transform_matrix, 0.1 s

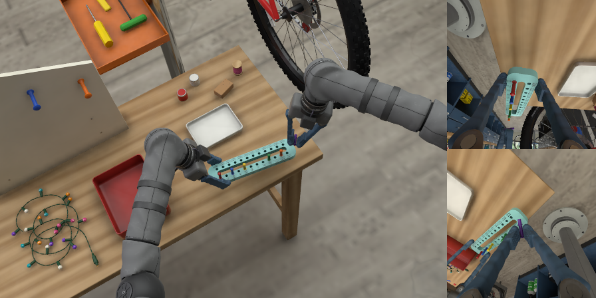R 651 -9 133, 0 24 -97, -46 -86 -22, 7. L 645 212 80, 4 -44 -90, 100 9 0, 58. Camera 67 217 1245, 48 -3 -87, -25 -96 -11
right matrix: 0.888 -0.459 0.000 0.651 -0.445 -0.862 0.244 -0.009 -0.112 -0.217 -0.970 0.133; gripper: 0.007
left matrix: -0.082 0.996 0.037 0.645 0.895 0.090 -0.437 0.212 -0.438 -0.002 -0.899 0.080; gripper: 0.058

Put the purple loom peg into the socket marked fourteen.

right matrix: 0.811 -0.581 -0.075 0.633 -0.513 -0.766 0.388 0.025 -0.283 -0.276 -0.919 0.167; gripper: 0.006
left matrix: -0.011 1.000 0.003 0.644 0.899 0.011 -0.438 0.236 -0.438 -0.002 -0.899 0.098; gripper: 0.049
